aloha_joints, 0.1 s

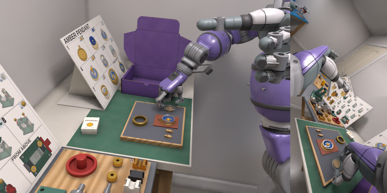R joints 45 62 -53 114 47 -48 21, 433 -207 28, 1 0 -100, 87 49 1, 30, tips 16 16 107, 16 78 107, 7 43 74, -10 40 66. L joints 49 12 -8 139 -56 -98 102, 434 349 458, 93 36 -2, 36 -93 -3, 96, tips 15 12 123, 21 -106 124, 4 -106 125, -13 -107 122. Torso joints 511. Base. Camera 536 660 540, -1 -88 -48, -100 -2 5
[0.851, 0.211, -0.146, 2.431, -0.982, -1.716, 1.774, 1.00, 0.015, 0.012, 0.123, 0.021, -0.106, 0.124, 0.004, -0.106, 0.125, -0.013, -0.107, 0.122, 0.777, 1.075, -0.927, 1.987, 0.828, -0.841, 0.363, 0.31, 0.016, 0.016, 0.107, 0.016, 0.078, 0.107, 0.007, 0.043, 0.074, -0.010, 0.040, 0.066, 0.511, 0.000, 0.000, 0.000]

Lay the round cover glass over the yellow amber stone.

[0.851, 0.212, -0.146, 2.431, -0.982, -1.716, 1.773, 1.00, 0.015, 0.012, 0.123, 0.021, -0.106, 0.124, 0.004, -0.106, 0.125, -0.013, -0.107, 0.122, 0.772, 1.063, -0.931, 1.972, 0.819, -0.833, 0.360, 0.31, 0.016, 0.016, 0.106, 0.016, 0.078, 0.107, 0.007, 0.043, 0.073, -0.010, 0.040, 0.066, 0.511, 0.000, 0.000, 0.000]
